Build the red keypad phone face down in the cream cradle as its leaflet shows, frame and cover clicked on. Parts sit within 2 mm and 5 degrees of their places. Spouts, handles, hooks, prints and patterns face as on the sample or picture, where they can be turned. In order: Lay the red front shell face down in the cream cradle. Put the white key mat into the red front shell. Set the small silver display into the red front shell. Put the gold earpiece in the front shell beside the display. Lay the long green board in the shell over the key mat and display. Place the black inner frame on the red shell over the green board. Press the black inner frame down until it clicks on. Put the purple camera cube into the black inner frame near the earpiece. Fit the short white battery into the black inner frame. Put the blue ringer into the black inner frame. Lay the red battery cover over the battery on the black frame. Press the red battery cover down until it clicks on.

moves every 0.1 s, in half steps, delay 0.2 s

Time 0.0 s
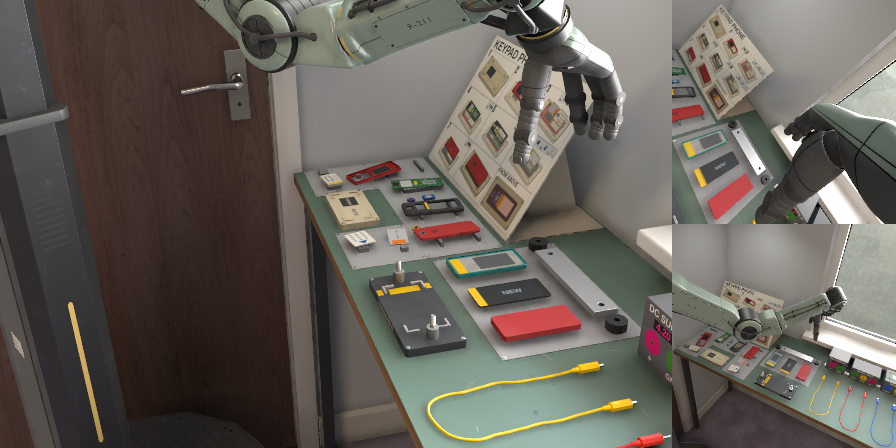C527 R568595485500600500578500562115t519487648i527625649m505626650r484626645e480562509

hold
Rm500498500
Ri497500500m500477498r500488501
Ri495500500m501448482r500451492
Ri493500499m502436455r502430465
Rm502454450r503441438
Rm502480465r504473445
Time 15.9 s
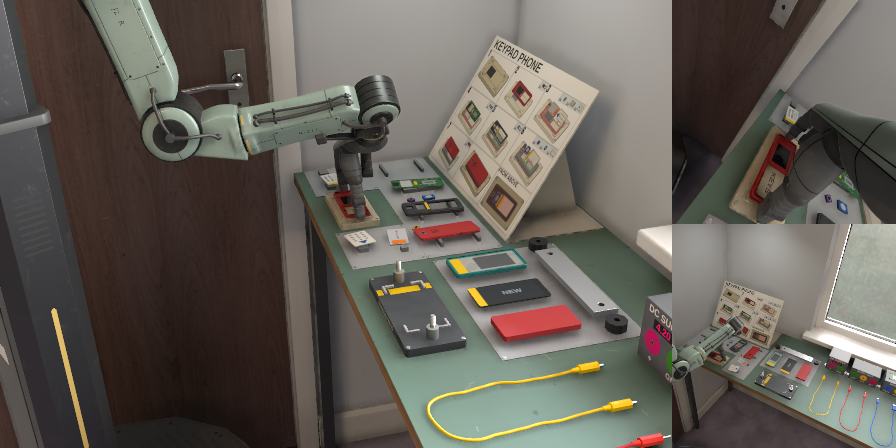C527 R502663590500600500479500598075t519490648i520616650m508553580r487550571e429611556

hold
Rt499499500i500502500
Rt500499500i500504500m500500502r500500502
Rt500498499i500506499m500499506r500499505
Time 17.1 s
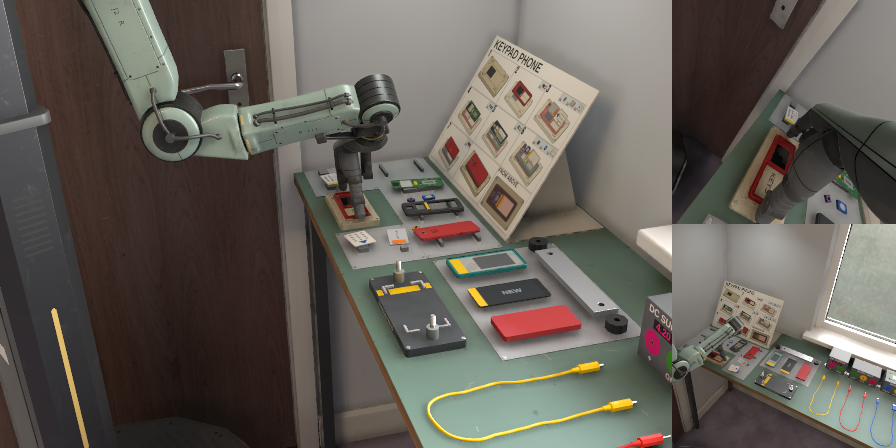C527 R502662590500600500479500598081t519488648i520624649m508552589r487548579e429611556

R500488500
R500494500
hold
hold
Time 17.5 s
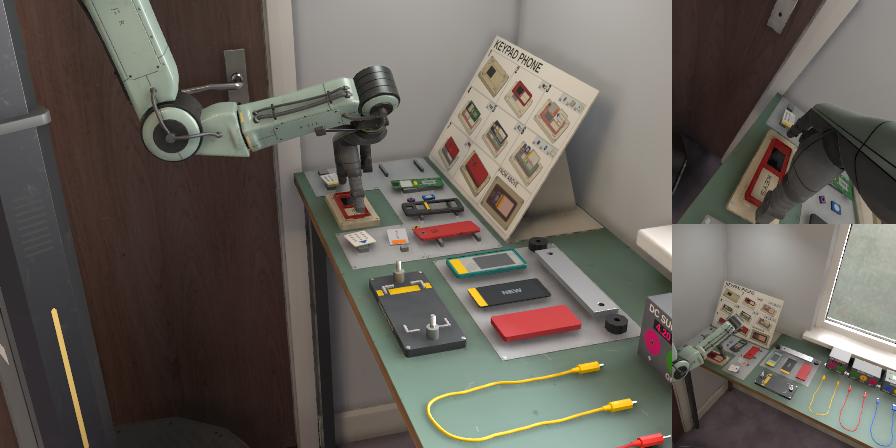C527 R502659590500600500479500598080t520488648i520624649m508552589r487548579e429611556

R500496488501498497500t500504501i500498501
R502492474501496497500t500508501i499495501
R505490451502494495500t500510501i499492501
R508492432502490492500t500511500i500491500
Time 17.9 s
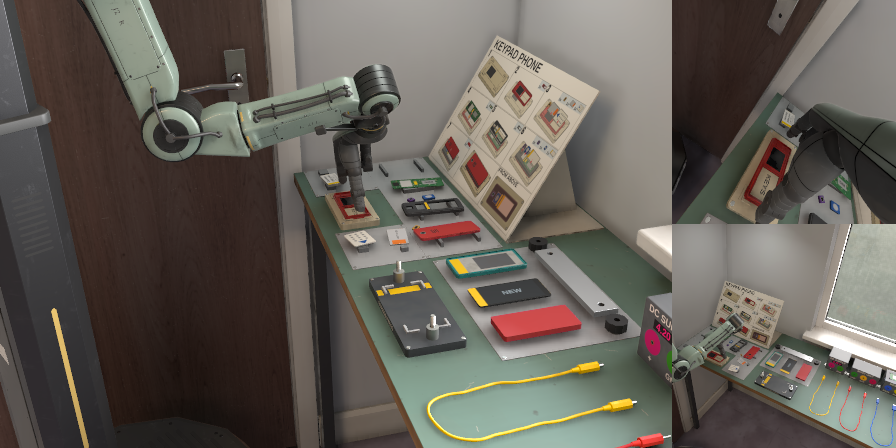C527 R502658590500600500479500598080t520489648i520624649m508552589r487548579e429611555

R509496417503486489500t500510500i500490500
R510502410503486489500t500509500i500490500
R509510413501486490500t500508499i500490500
R508516420501488490500t500509493i500490493
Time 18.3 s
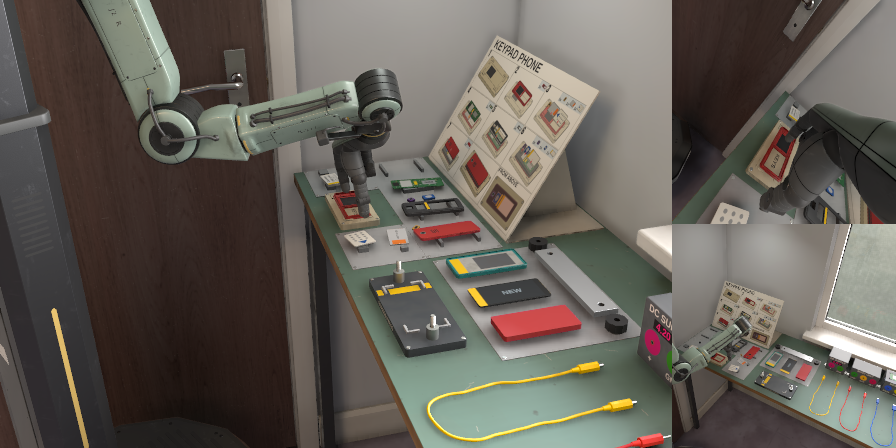C527 R504656576507600503471499596059t520503649i520611650m508552589r487548579e429611552

R505520435501490493500t500509488i501490487
R503520452500492496500t501509484i502491483
R502514474t501505489i501497492
R501508490499498498500t501505492i500499498
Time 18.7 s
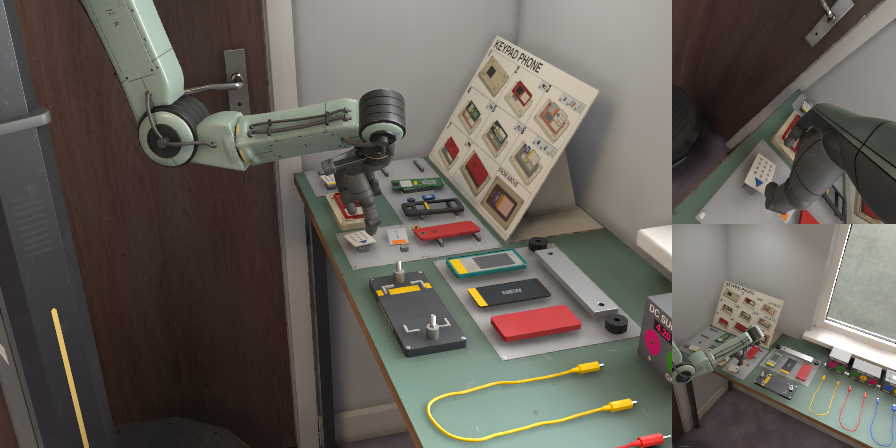C527 R506659559513599506463499593040t520515643i520596643m508552589r487548579e431610548

Rt500502496i500498497
R500502500
Rt501500499
hold
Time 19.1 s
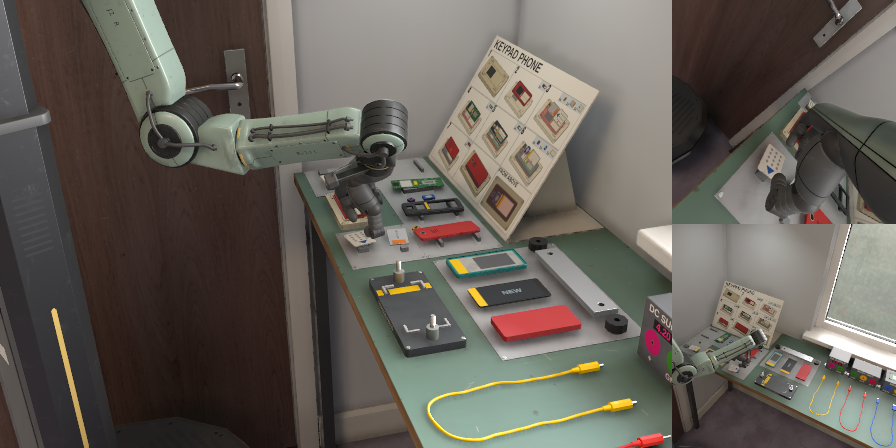C527 R507662555515599507461500592030t521522630i521592634m508552589r487548579e432610547

hold
R500504500499500503500
R500510500497500504500t499500500
R500514500497502506500
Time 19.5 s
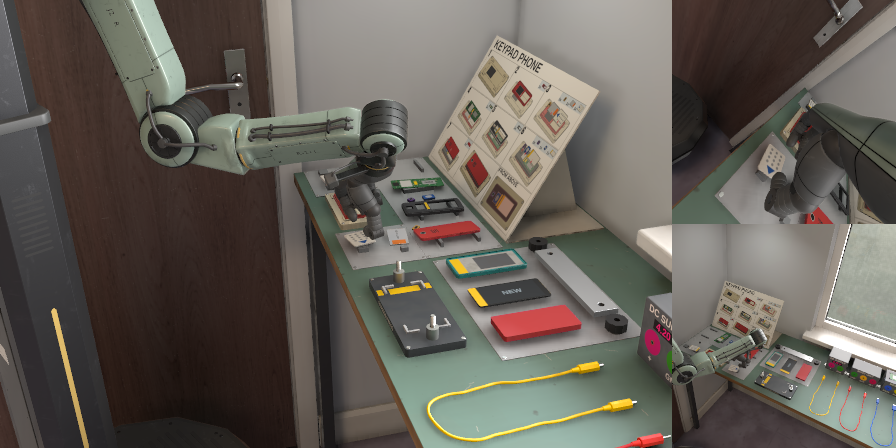C527 R506662555515599506461500592030t522522629i522590631m508552589r487548579e432610547

R497518499498502508500
R497518499498500508500
R500516500497500506500
R500510500
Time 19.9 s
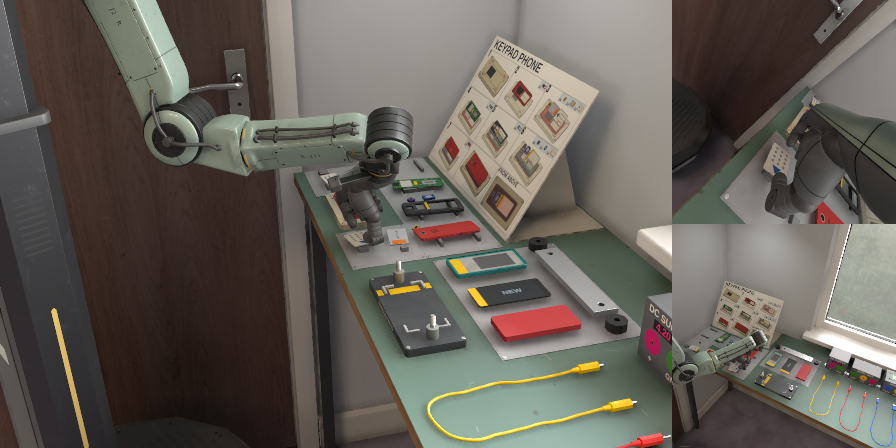C527 R506665555510599504461500592029t521522629i522590631m508552589r487548579e434609547

R498506501499500503500
hold
R500500500
hold
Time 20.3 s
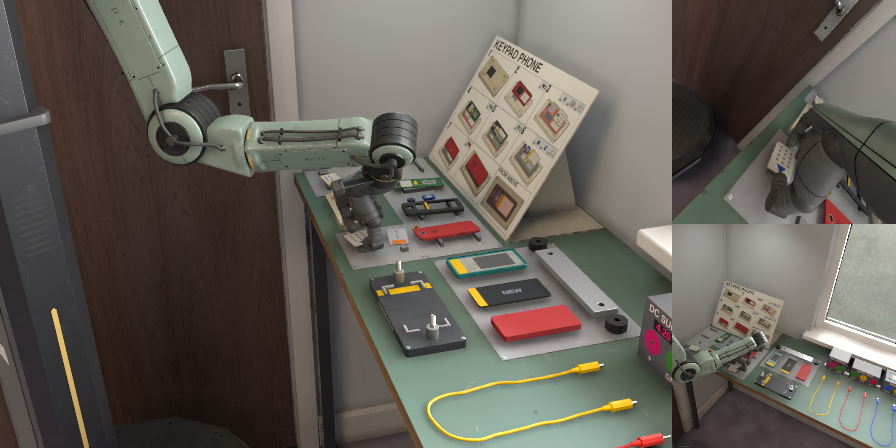C527 R506668555506600503461500592029t521522629i522590631m508552589r487548579e435609547

hold
Rt501503499i501497499
Rt501505499i501496499
hold
Rt500504500i500495500
Rt500501500i500499500
Rt500502499i500497499m500500497r500500497
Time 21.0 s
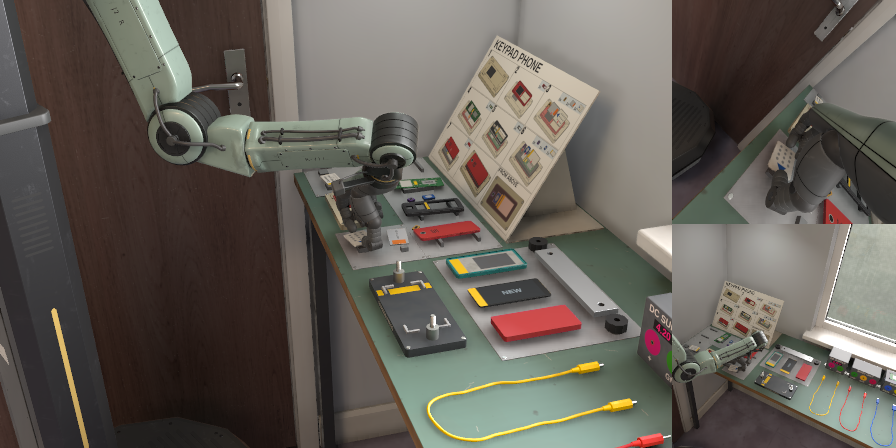C527 R506667555506600503461500592024t522526629i522587631m508552589r487548579e435609547

Rm500500496r500500496
Rt500503499i500496499
Rm500500496r500500497
Rm500500496r500500497
Rr500501497
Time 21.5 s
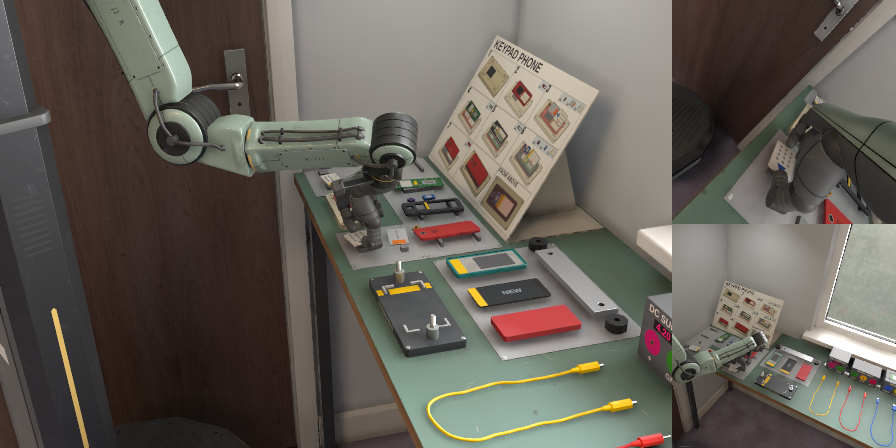C527 R506668555506600503461500592024t522526629i522587630m508552585r487548576e435609547

R500496500500500496500m500501497
R498484501498500488500
R496472502497500486500i501496499r500501499
R496464502497502490500
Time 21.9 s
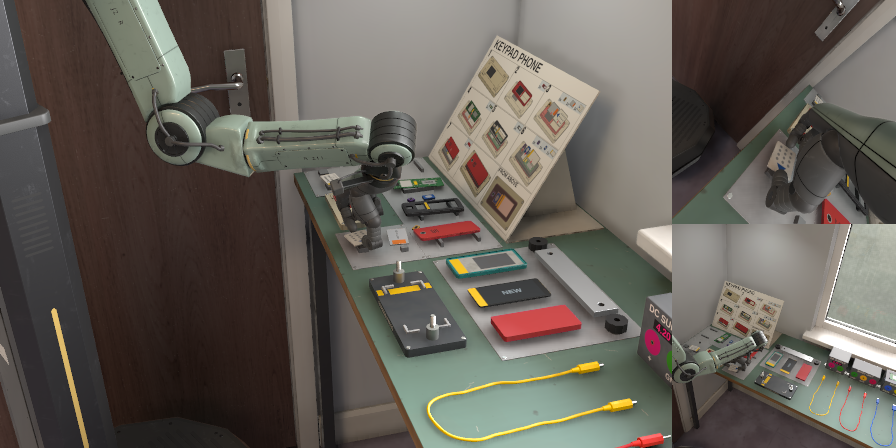C527 R506667555509600503461501592025t522526629i522587631m508553581r487549572e435609547

R498466501498506496500
R500474504501514502500
R501484506503524505500
R500492509504532507500
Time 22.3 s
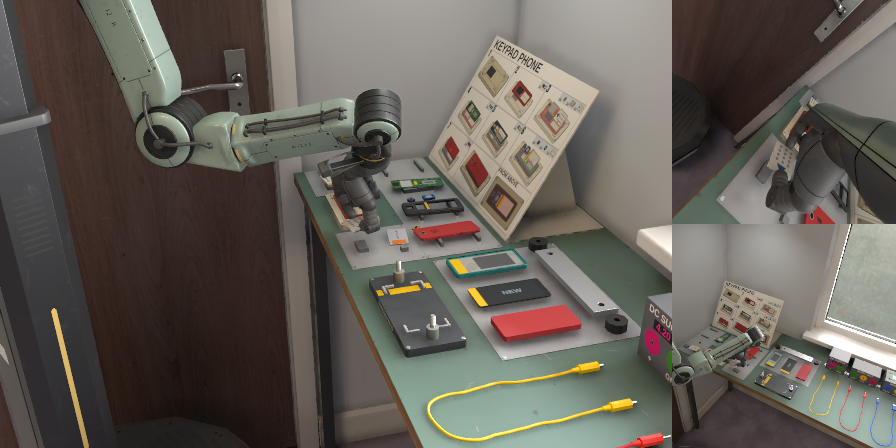C527 R505660555515599500464505593025t522526629i523587631m508553580r487550572e430610548

R500496512504536507500
R500498512503538505500
R500500512503538505500
R500500512504538503500
